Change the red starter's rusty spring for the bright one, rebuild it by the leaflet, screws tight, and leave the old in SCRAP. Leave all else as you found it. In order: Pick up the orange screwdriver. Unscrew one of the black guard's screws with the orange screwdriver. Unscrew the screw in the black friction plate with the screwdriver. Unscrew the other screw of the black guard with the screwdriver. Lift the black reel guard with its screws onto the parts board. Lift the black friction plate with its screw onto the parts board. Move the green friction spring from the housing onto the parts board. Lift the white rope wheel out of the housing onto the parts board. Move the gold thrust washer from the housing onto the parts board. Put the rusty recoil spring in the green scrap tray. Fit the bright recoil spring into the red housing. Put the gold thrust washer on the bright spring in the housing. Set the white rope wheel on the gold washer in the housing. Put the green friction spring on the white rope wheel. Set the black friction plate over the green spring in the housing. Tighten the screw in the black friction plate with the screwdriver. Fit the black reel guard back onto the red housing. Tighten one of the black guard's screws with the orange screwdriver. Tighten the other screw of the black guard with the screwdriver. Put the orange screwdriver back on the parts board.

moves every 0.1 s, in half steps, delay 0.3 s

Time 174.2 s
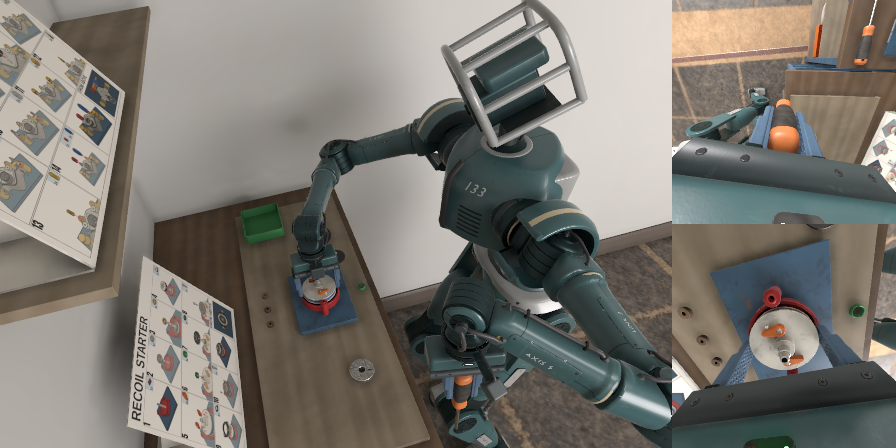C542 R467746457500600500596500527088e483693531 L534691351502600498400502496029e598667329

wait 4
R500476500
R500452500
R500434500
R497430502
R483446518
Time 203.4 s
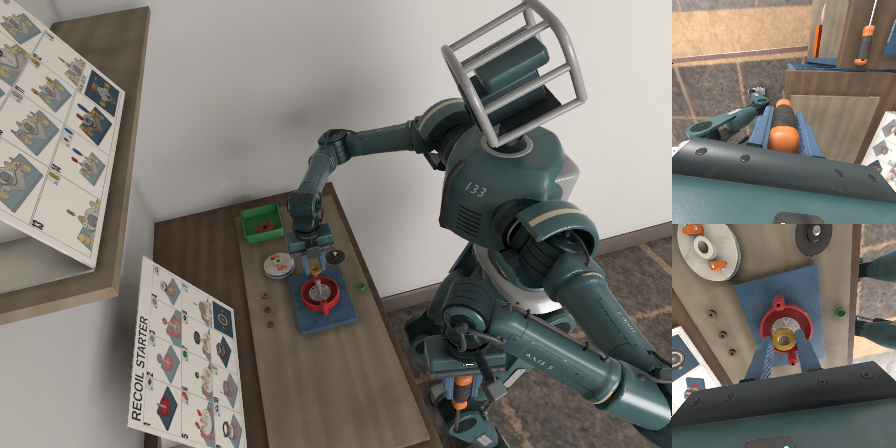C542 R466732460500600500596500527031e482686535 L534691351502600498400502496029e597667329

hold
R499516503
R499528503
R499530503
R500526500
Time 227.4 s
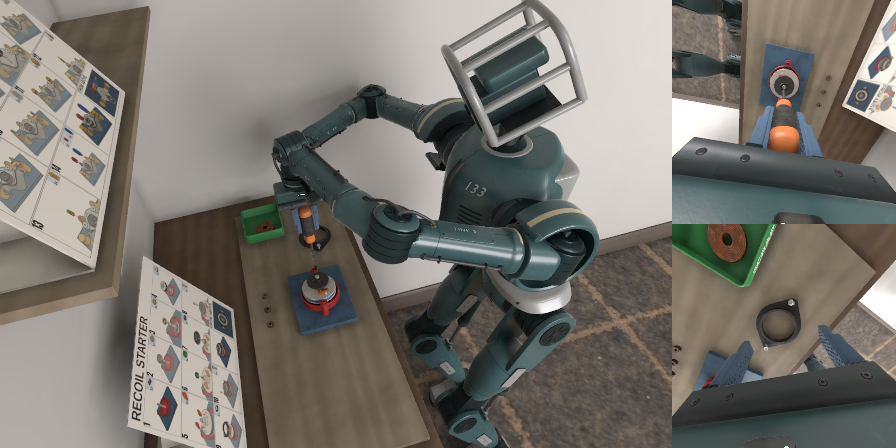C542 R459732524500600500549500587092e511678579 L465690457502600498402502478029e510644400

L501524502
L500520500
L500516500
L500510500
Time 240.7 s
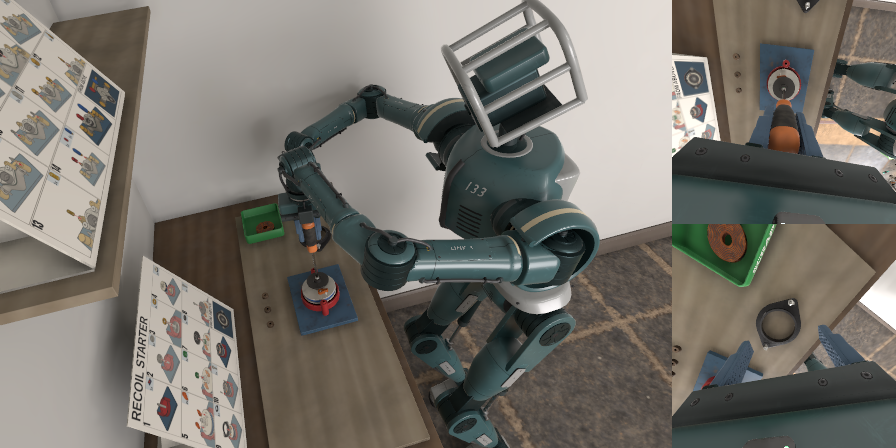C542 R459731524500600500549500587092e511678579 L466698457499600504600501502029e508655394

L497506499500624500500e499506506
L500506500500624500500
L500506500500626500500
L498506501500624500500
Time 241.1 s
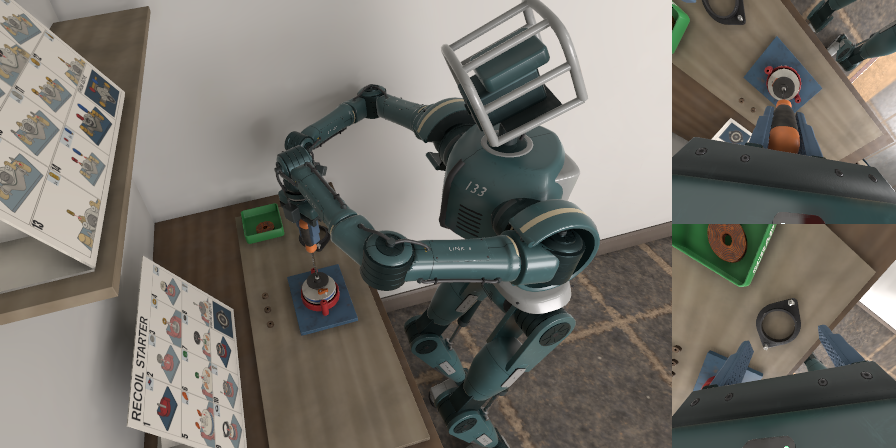C542 R459731524500600500549500587092e511678579 L466698458502600503572501431029e508657396

L498506501500622500500e498502508
L500506500500616500500
L500506500500576500500
hold
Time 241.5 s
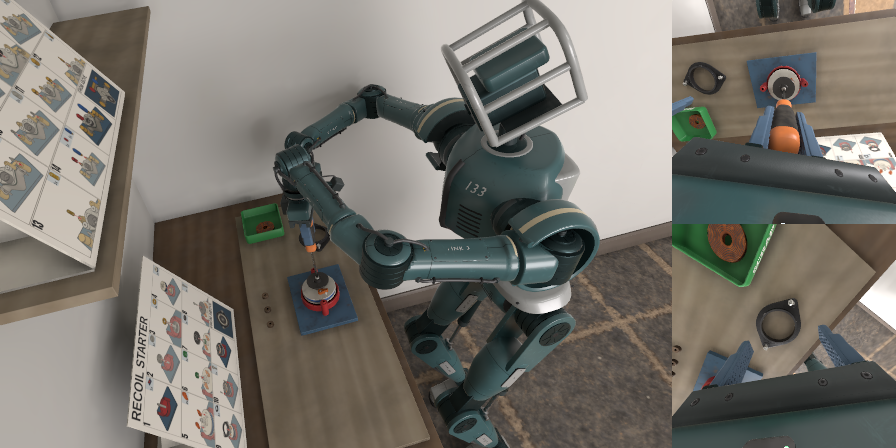C542 R459731524500600500549500587092e511678579 L466698457503600500481501402029e507658398

hold
hold
L500498500
L500490500499494498500
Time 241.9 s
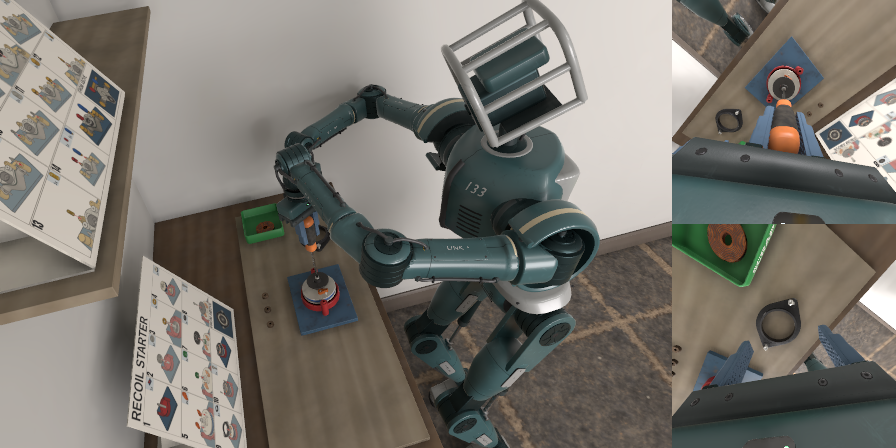C542 R459731524500600500549500587092e511678579 L466698458503600499433501426029e507658399

L500488500500452500500
L500492500500408500500e502490496
L500496500500384500500e503490493
L500498500500378500500
L500500500501376502500
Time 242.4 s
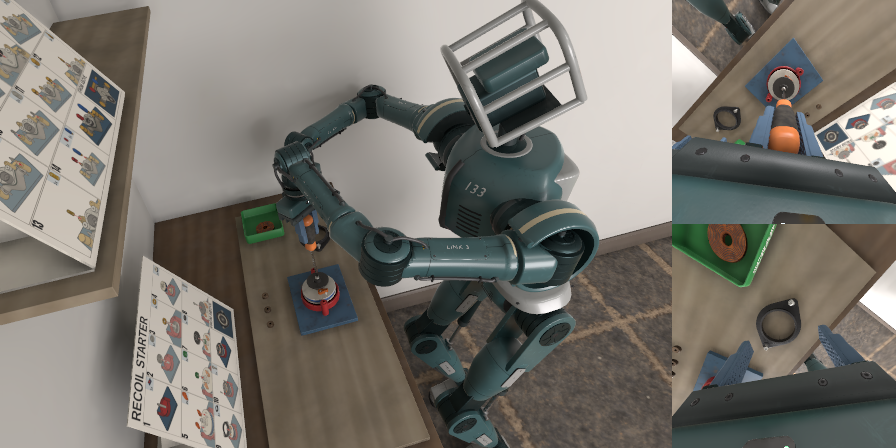C542 R459732524500600500549500587092e511678579 L466697458503600499443501418029e507657399

L500500500501378502500e500496490
L500500500500378500500
L502500499500378500500e503488491
L500500500500380500500
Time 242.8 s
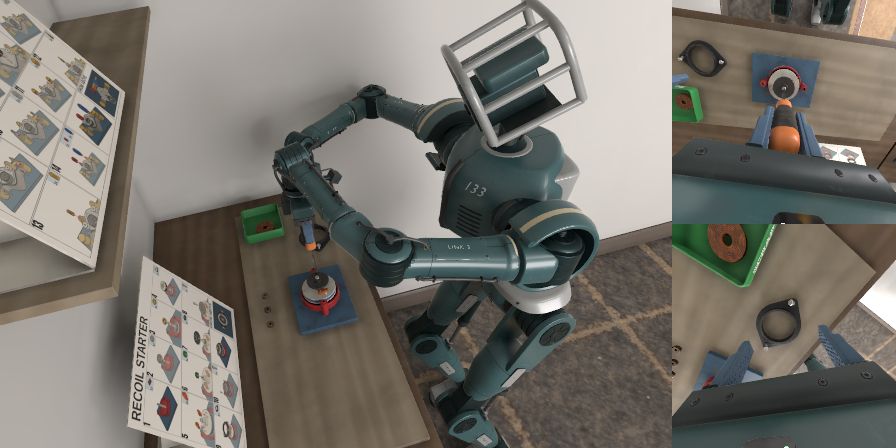C542 R459732524500600500549500587092e511678579 L466696458503600502525501403029e508656397

L500498500500378500500
L501498502500378500500e503486498
L500500500500378500500
L500500500500378500500
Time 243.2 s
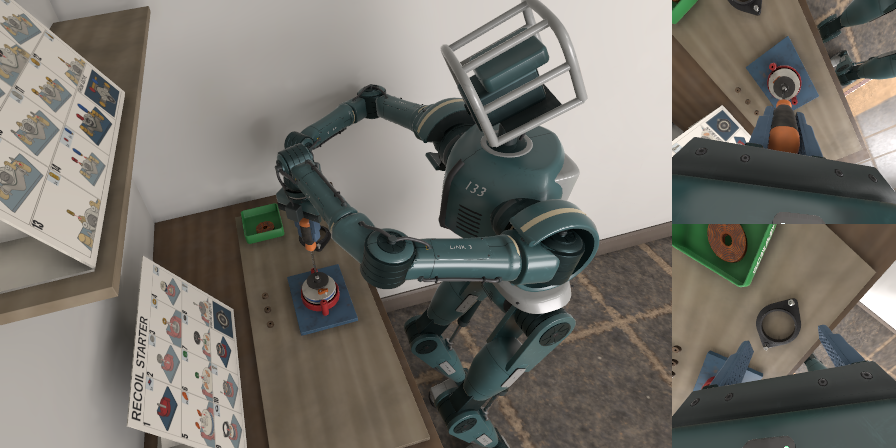C542 R459732524500600500549500587092e511678579 L466697457501600503586501449029e508654395

L500500500500378500500
L500500500501378502500e502484503
L500500500501378502500
L500498500500378500500
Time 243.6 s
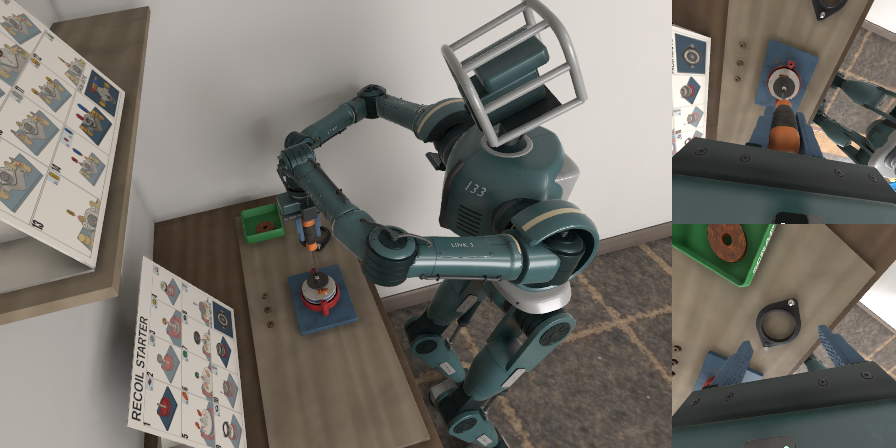C542 R459732524500600500549500587092e511678579 L466696458498600502590501544029e509652395

L500500500500378500500e502486511
L500500500500378500500
L500500500500380500500
L500500500500380500500e502488511
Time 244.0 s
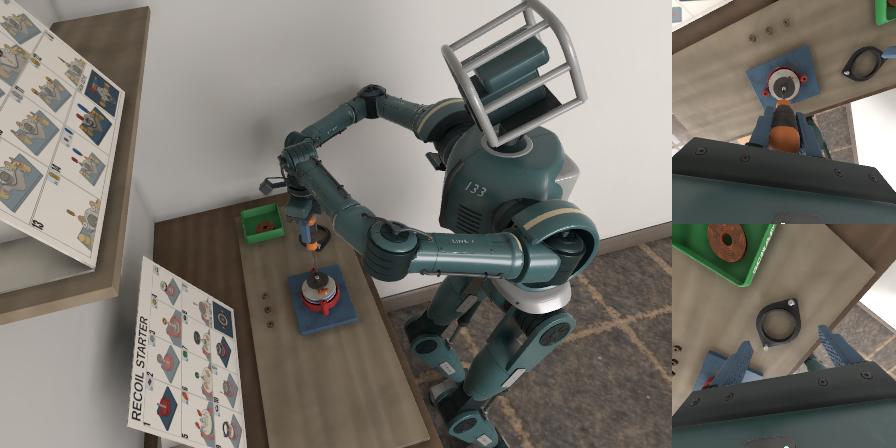C542 R459731524500600500549500587092e511678579 L466696458497600500522501597029e509650396

L498500501501386502500
L500506500501426502500
L500512500
L500514500
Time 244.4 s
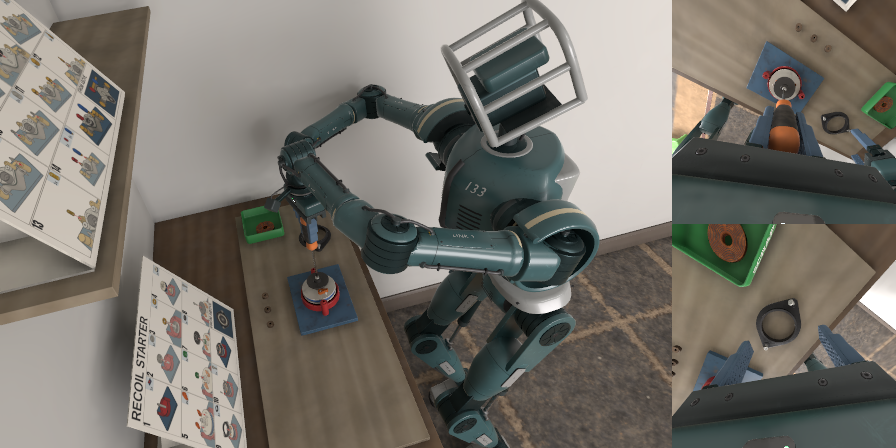C542 R459731524500600500549500587092e511678579 L465697458498600497439501579029e510647398

L500510500500508500500
L500510500497548499500e500502500
L499510498499594498500e498508494
L499508498499618498500e498514489
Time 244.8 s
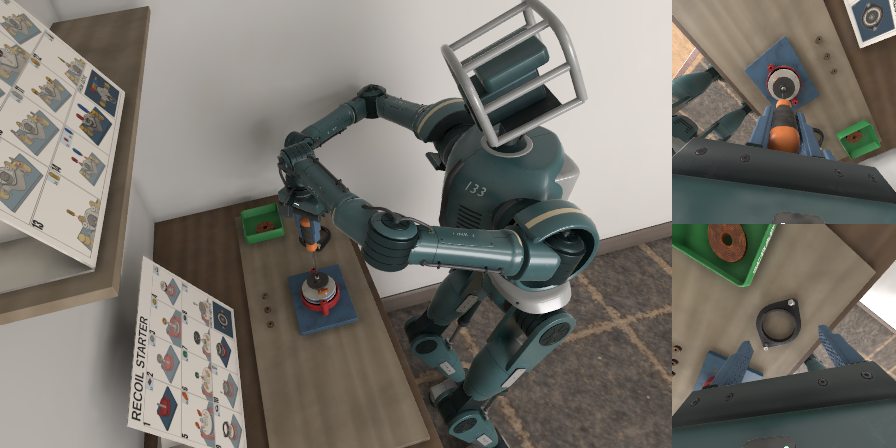C542 R459731524500600500549500587092e511678579 L465698458499600497417500556029e510647398

L501508497500624500500e497514488
L500508500500626500500
L500508500499624498500
L500508500497624499500
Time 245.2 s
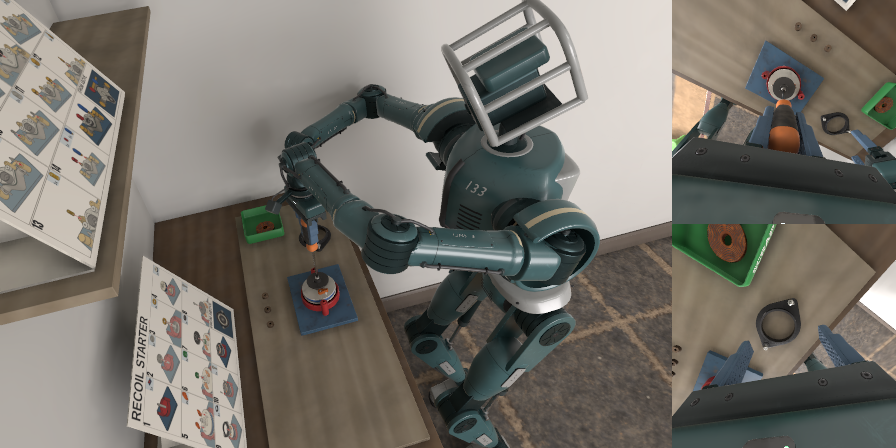C542 R459731524500600500549500587092e511678579 L466698458497600498458501591029e509648397

L499508498500624500500e498514489
L499508498500626500500e499512491
L499508498500626500500e498514494
L499508498500624500500e496516498
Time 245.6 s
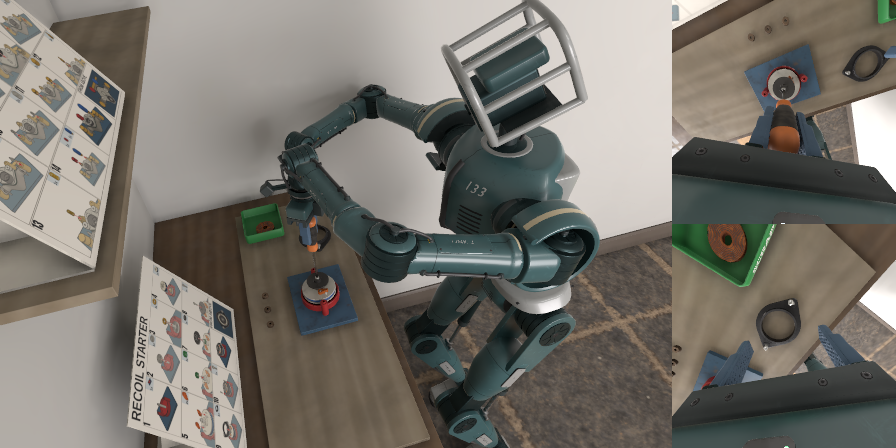C542 R459732524500600500549500587092e511678579 L466698458497600500543501590029e509651396

L499508498500624500500e496518498
L499508498500622500500e495514503
L497508499500626500500e496510508
L498508501500624500500
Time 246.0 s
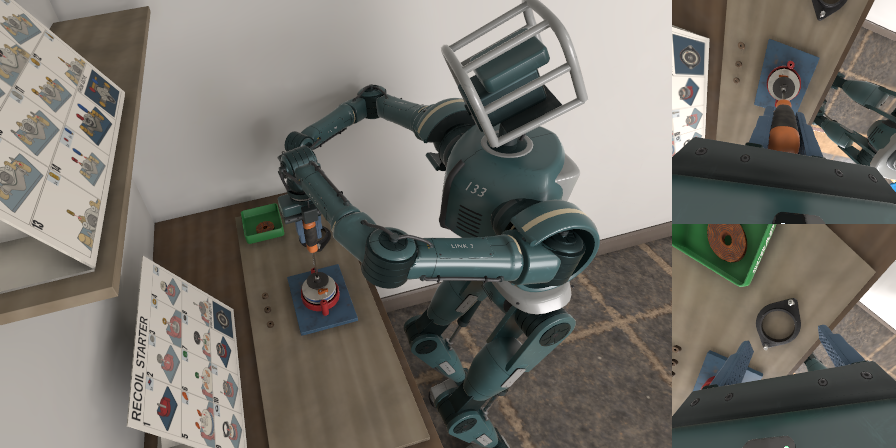C542 R459731524500600500549500587092e511678579 L466698458498600503597501523029e509653394

L498508501500624500500
L498508501500626500500
L498508501500624500500e498504508
L500508500500626500500
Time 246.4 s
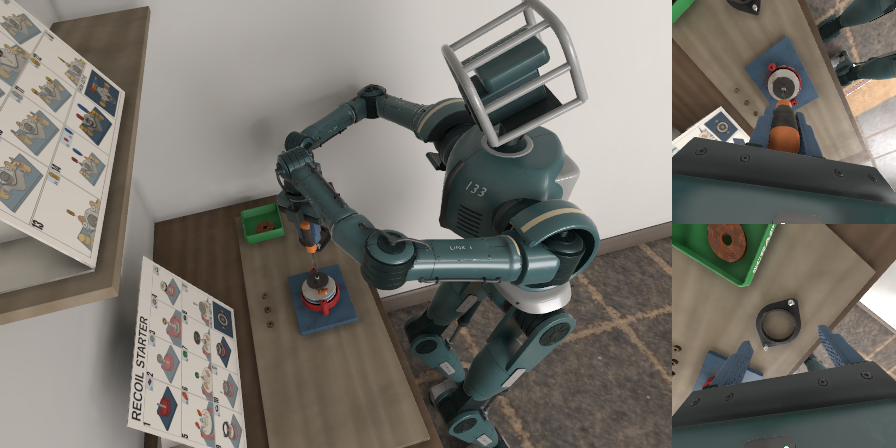C542 R459732524500600500549500587092e511678579 L466698457501600504586501449029e508655395

L500508500500624500500
L500508500500624500500
L498508501499618498500e501506504
L498506501499578498500e501500504
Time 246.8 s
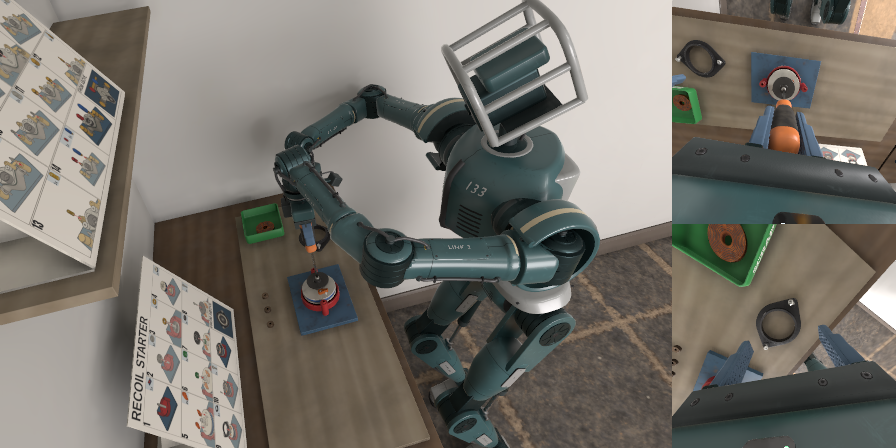C542 R459731524500600500549500587092e511678579 L466698457503600501503501400029e508656398

hold
hold
hold
L500498500
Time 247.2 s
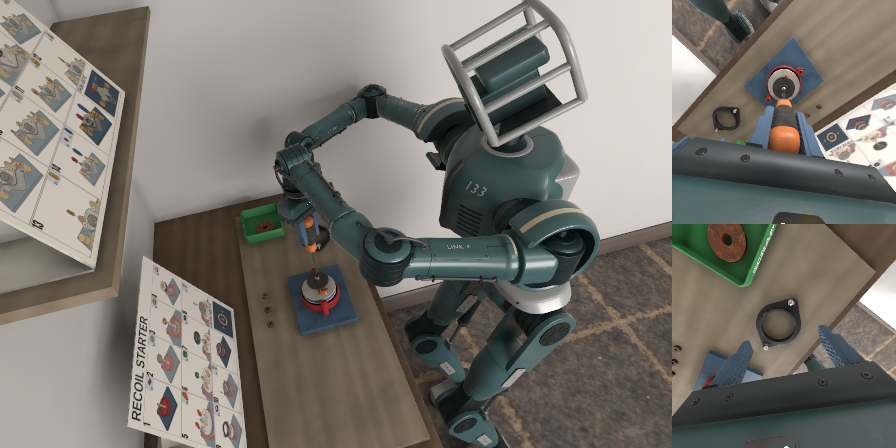C542 R459731524500600500549500587092e511678579 L466698458503600498435501424029e507657399

L500490500500494500500
L500486500500454500500
L502490499500410500500
L502498499500388500500e503492491
L499500498501382502500
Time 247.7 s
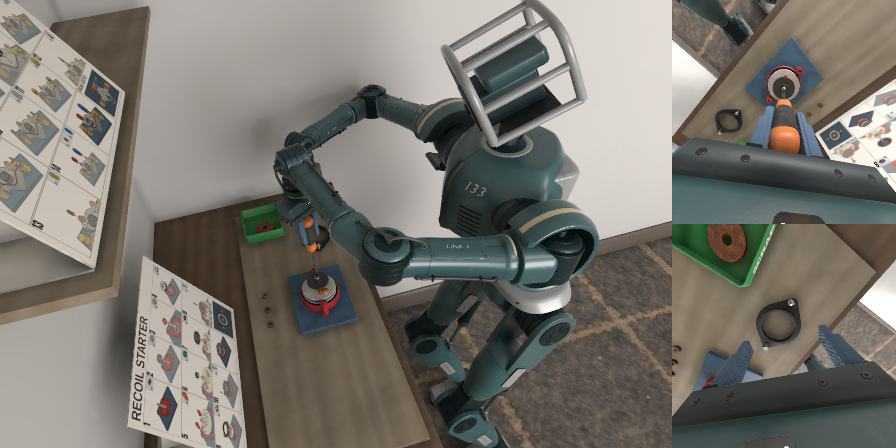C542 R459732524500600500549500587092e511678579 L465698458503600498433501426029e507657399

L500500500501380502500
L500500500500380500500
L500500500500382500500e503492491
L500500500500390500500
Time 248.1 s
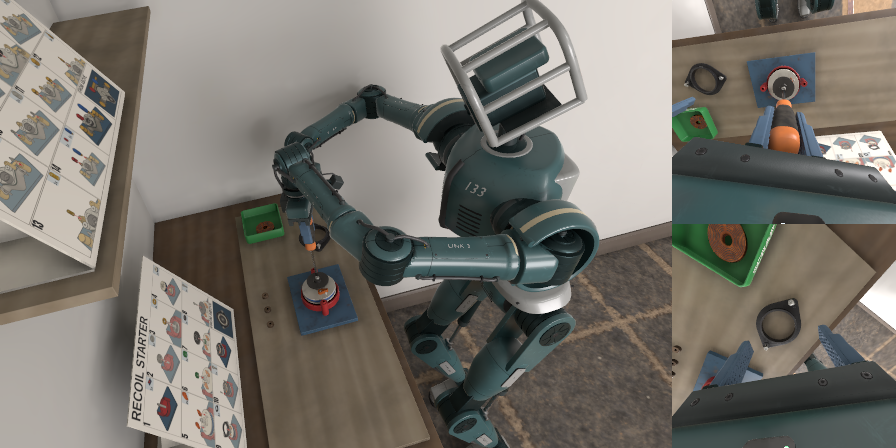C542 R459732524500600500549500587092e511678579 L466697457504600500491501400029e508655398

L500506500500428500500
L500512500500470500500
L500514500
L500510500500506500500
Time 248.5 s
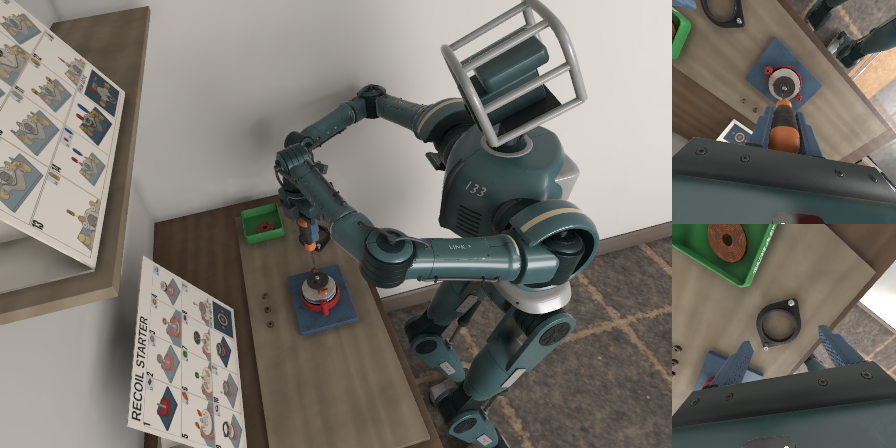C542 R459731524500600500549500587092e511678579 L465697457501600503575501434029e508655396

L500508500500536500500
L500508500500570500500
L500508500500588500500e497502507
L498508501500586500500
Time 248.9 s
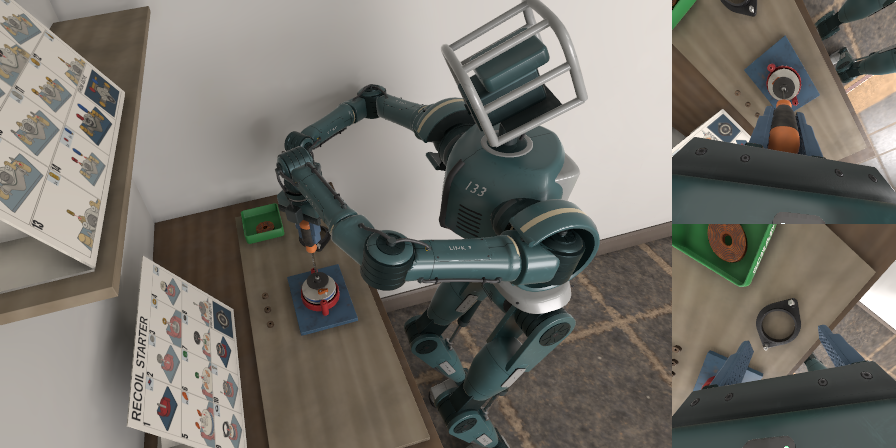C542 R459731524500600500549500587092e511678579 L466698457501600503583501444029e508656395

L498508501500556500500
L500508500500524500500
hold
hold
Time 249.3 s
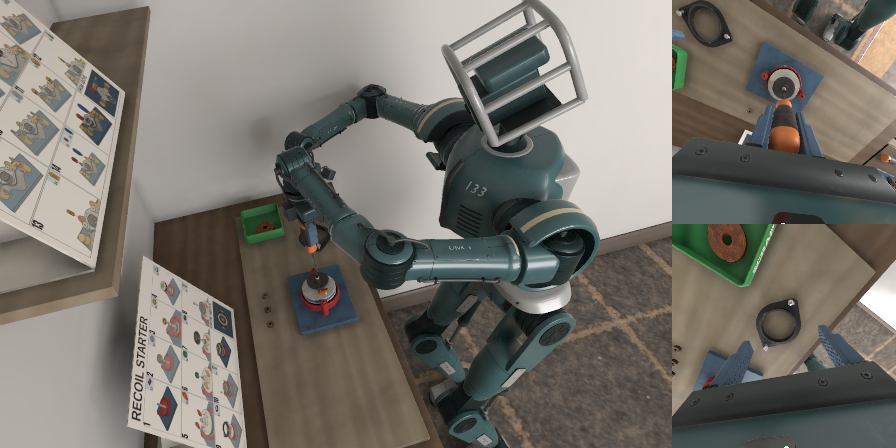C542 R459731524500600500549500587092e511678579 L466698457502600502543501410029e508656396

L498508501500548500500
L498508501499584498500
L498508501499566498500
L500508500500530500500
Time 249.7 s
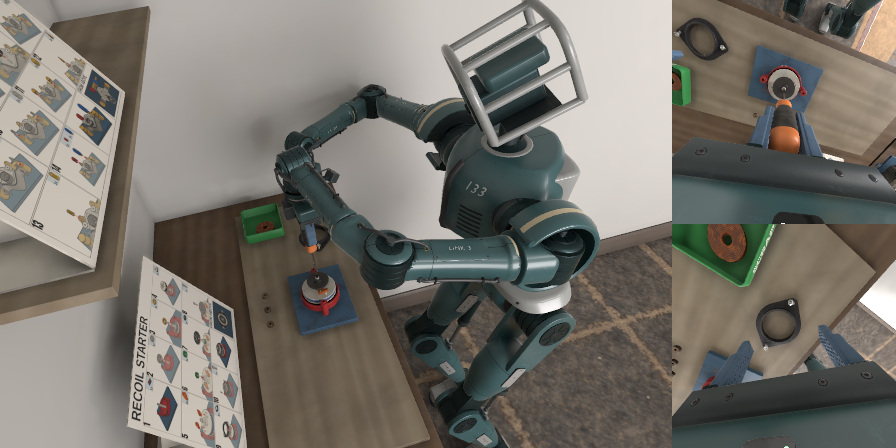C542 R459731524500600500549500587092e511678579 L466698457502600502534501406029e508656396

hold
hold
R503522486 L500492500
R505544475 L500476500500498500500
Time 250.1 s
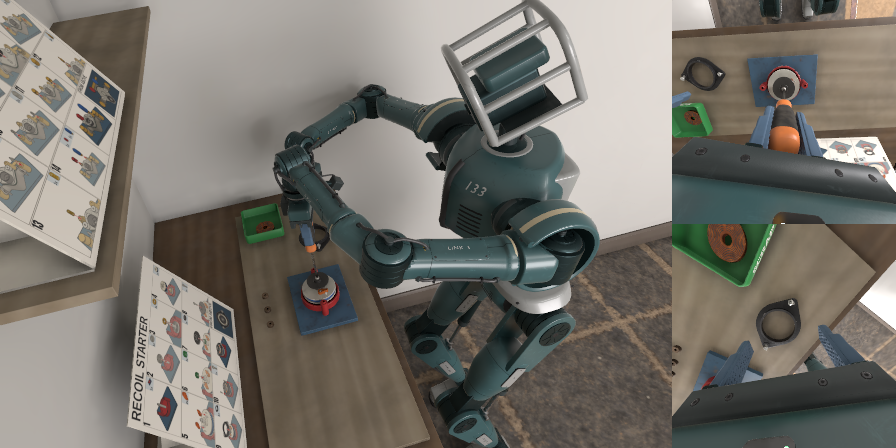C542 R459731524500600500549500587092e511678579 L466698457503600501497501400029e507657398

R508558473 L506458494500466500500e507472493
R507552478 L517452482500428500500e509468477
R504534488 L536474454500404500500e514482435
R498512494 L551494429500402500500e521496406
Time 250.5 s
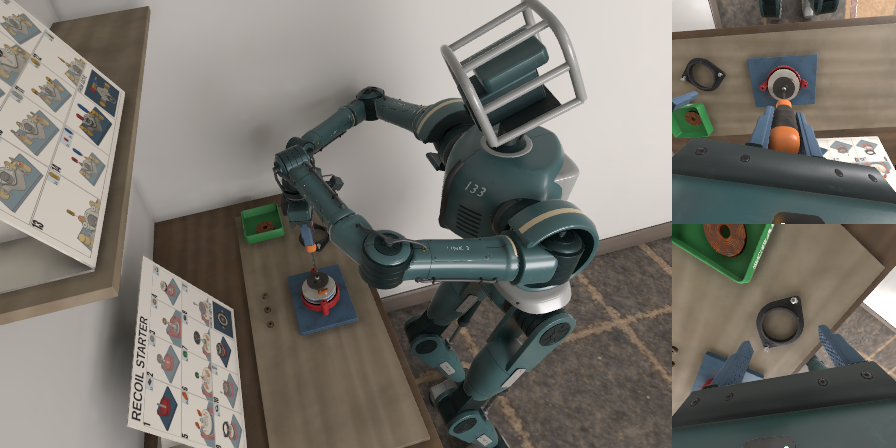C542 R459736522500600500549500587092e510680578 L465697457503600501497501400029e508657398

L561500415500400500500e532496394
L565500417502400499500e540494398
L565500417499400498500e548492403
L564502416499402498500e554494408
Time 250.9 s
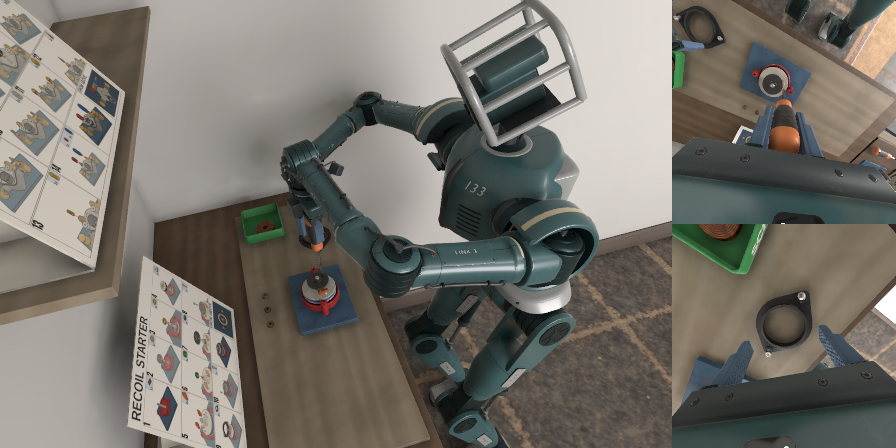C542 R460743519500600500549500587092e508682577 L472691449501600503555501416029e511652386

L562500417500402500500e560494414
L562500417502400499500e568492418
L565500415501398497500e576492420
L562500417499402498500e577494428
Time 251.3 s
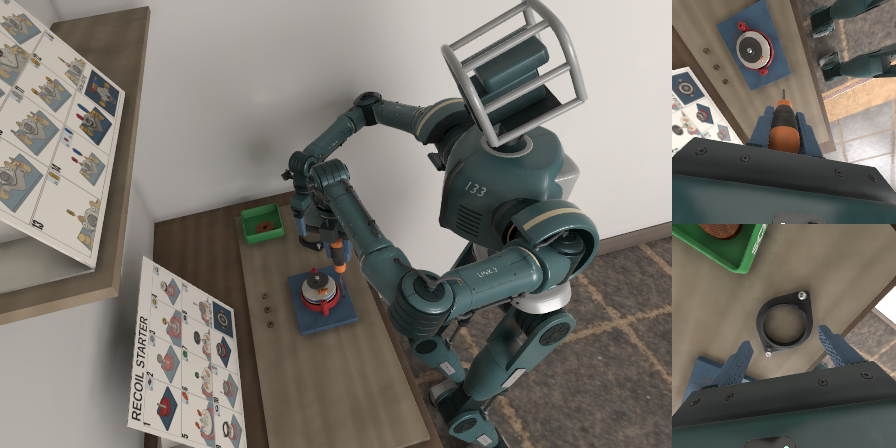C542 R460743519500600500549500587092e508682577 L485691431499600503596502473029e520651365

L553500428500414500500e572498442
L542500445500434500500e560500457
L525500469499462498500
hold
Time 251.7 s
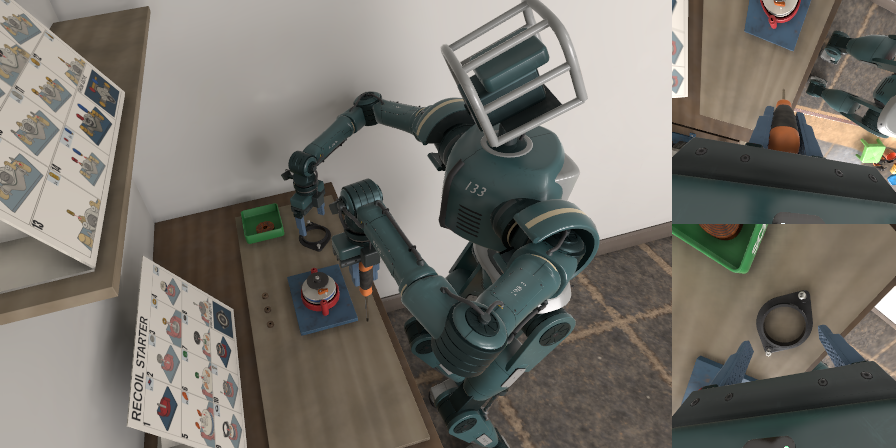C542 R460743519500600500549500587092e508682577 L499691414497600503590501544029e536650348

hold
hold
R500524500
R502548499
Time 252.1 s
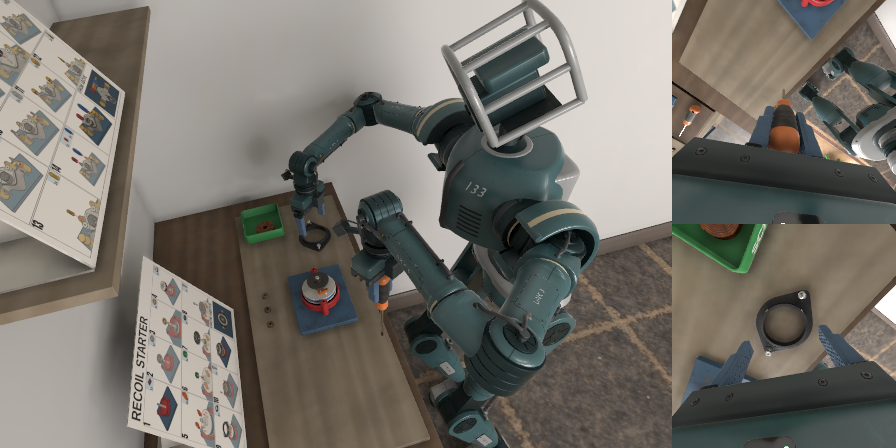C542 R460743519500600500549500587092e508682577 L505691406497600502572501570029e544650342

R503558501
R501546502
R500526500 L500500500
hold
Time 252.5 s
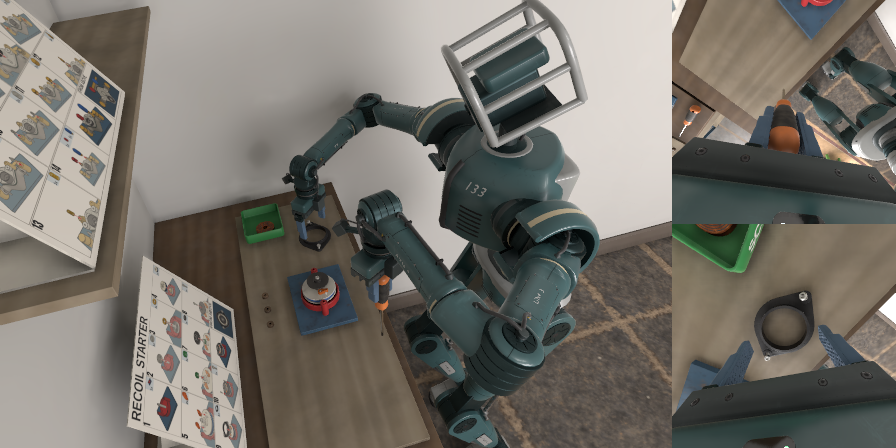C542 R460747519500600500549500587092e508684576 L505691406497600501572501570029e544650342

hold
R500500500500500500480
hold
hold
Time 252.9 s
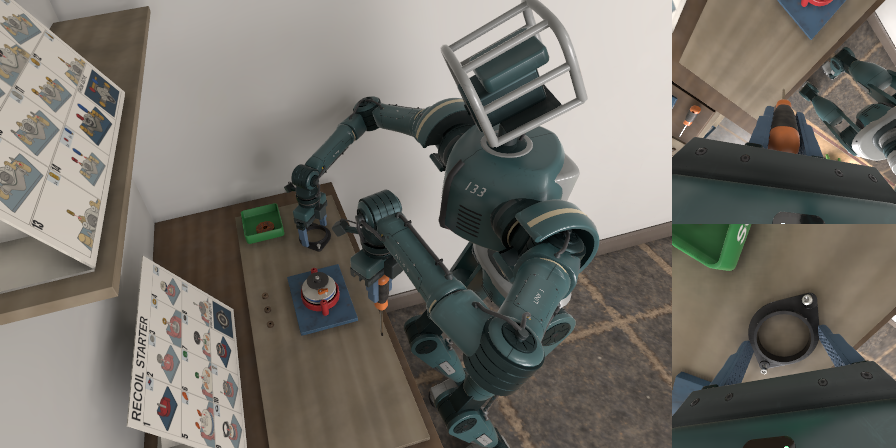C542 R460755519500600500549500587092e508686576 L504691406497600501572501570029e544650342

hold
L500500500500498500500
R500500500500500500493
hold
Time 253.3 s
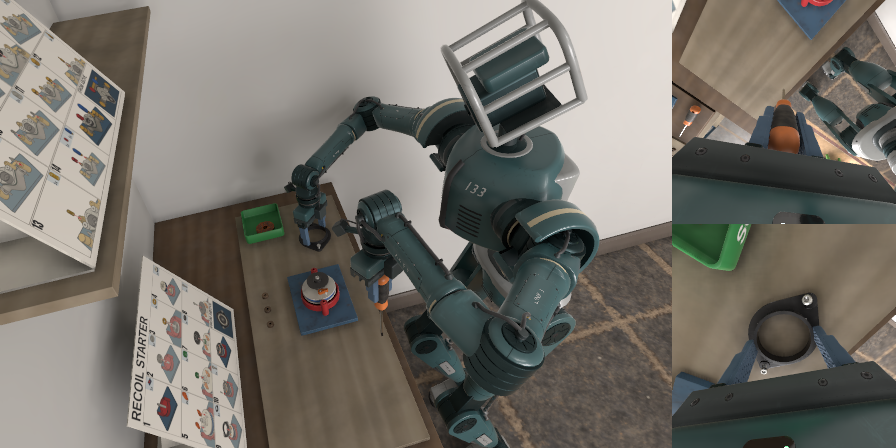C542 R460755519500600500549500587079e508686576 L504691406497600501572501570029e544650342

hold
R500482500e499486503
R501464497
R503446479
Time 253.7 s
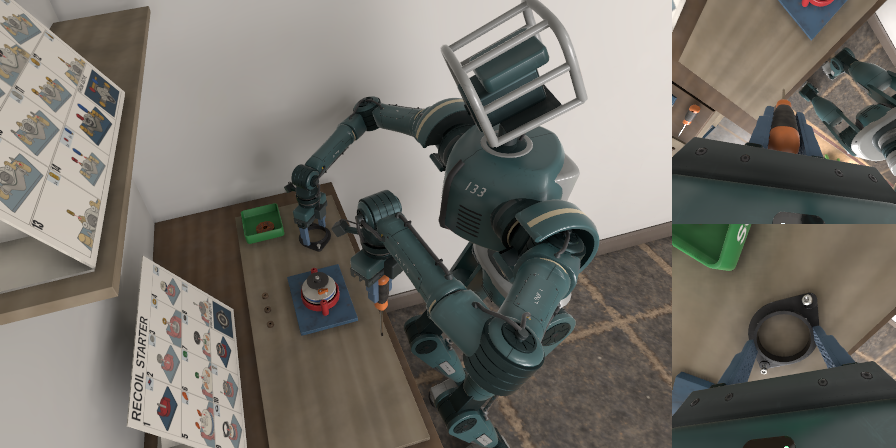C542 R460755519500600500549500587078e508686576 L504691406497600501571501570029e544650342

R504436456
R507434432
R509440417
R509446407
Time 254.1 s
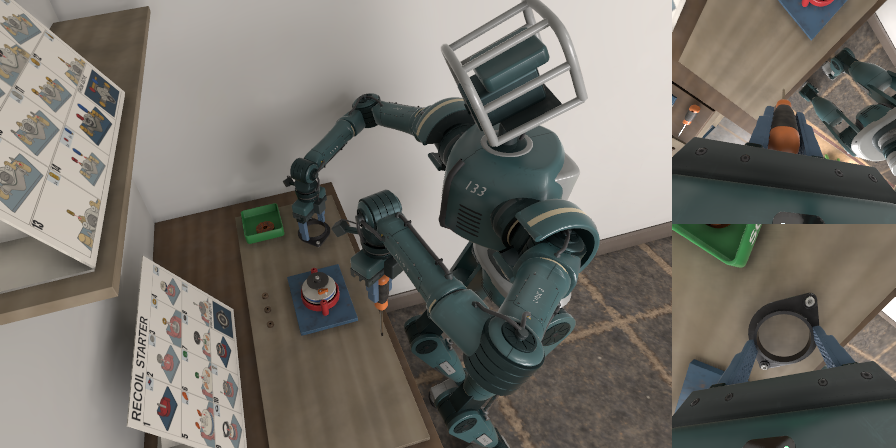C542 R461746516500600500549500587078e507683576 L504691406497600501571501570029e544649342

R512450403
R512454403
R510458401
R511462398
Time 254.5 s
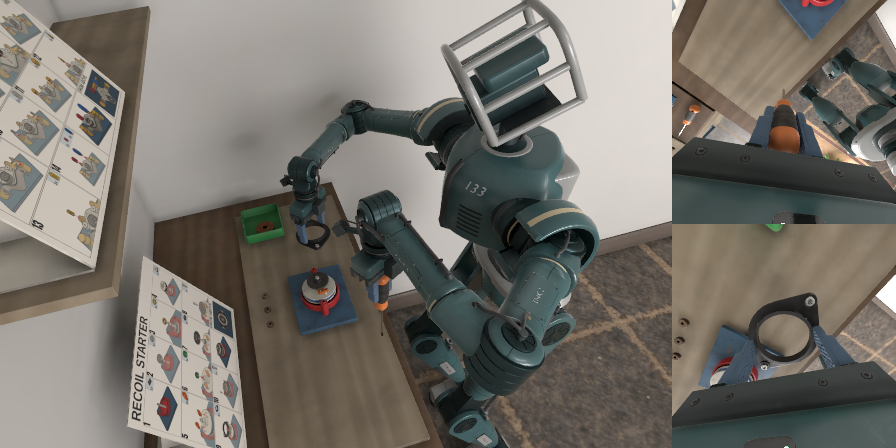C542 R463734498500600501549499587078e498683567 L504691406497600501571501570029e544649342

R511468396497500499500
R511476396
R512488400
R508508422
